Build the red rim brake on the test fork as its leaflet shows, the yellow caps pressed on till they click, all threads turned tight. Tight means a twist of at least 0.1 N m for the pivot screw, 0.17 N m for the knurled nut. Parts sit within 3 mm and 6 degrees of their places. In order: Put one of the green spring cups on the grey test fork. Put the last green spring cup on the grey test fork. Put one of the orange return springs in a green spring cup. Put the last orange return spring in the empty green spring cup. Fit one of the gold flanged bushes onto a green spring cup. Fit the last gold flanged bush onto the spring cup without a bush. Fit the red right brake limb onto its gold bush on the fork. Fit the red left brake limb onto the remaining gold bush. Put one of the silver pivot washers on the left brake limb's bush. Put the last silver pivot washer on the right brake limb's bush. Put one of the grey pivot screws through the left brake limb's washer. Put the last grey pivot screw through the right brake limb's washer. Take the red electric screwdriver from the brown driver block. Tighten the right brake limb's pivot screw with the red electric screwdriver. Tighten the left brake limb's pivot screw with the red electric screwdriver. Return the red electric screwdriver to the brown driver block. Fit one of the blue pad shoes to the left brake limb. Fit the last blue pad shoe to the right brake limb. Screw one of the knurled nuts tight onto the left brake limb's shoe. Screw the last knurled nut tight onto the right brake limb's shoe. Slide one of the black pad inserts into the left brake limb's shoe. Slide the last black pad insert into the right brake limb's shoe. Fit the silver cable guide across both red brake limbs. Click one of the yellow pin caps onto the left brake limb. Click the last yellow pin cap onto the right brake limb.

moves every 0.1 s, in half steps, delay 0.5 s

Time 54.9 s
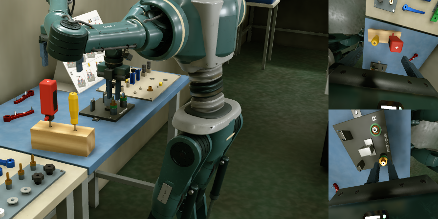C523 R462663669499600500593501463023e495584733 L430614604500600500407500537110e448573532

R544500594
R544502594
R544502594
R544500594
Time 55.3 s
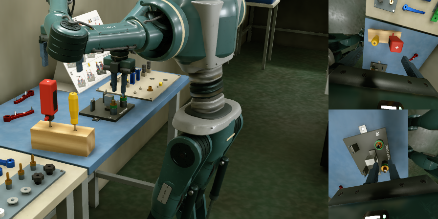C523 R468661682499600500593501463027e506580745 L430614604500600500407500537110e448574532

R544500594e594486537
R541500593
R540500590
R539506581
